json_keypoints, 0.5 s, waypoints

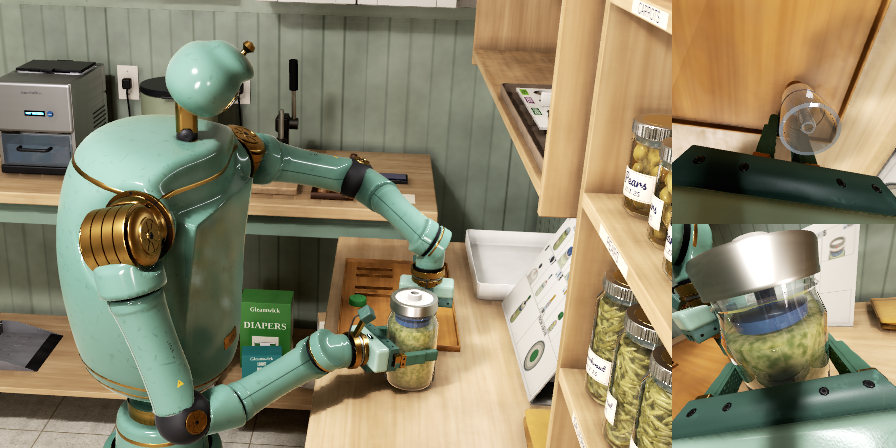R 489 128 79, 75 65 -10, 66 -75 0, 98. L 481 268 28, 0 -1 -100, 99 13 0, 18. Base. Camera 710 -1368 901, -23 90 -36, 96 26 3
{"right": {"points": [399.0, 49.7, 91.0, 450.2, 172.5, 78.7, 527.6, 83.9, 78.9]}, "left": {"points": [481.4, 269.4, 147.9, 499.7, 270.9, 27.9, 462.1, 266.0, 28.0]}, "base": [0.0, 0.0, 0.000]}

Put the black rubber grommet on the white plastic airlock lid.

{"right": {"points": [398.7, 50.0, 91.6, 453.1, 169.1, 79.0, 524.0, 88.0, 79.3]}, "left": {"points": [481.4, 265.1, 170.5, 499.5, 266.5, 50.5, 463.0, 261.7, 50.6]}, "base": [0.2, -0.1, 0.000]}
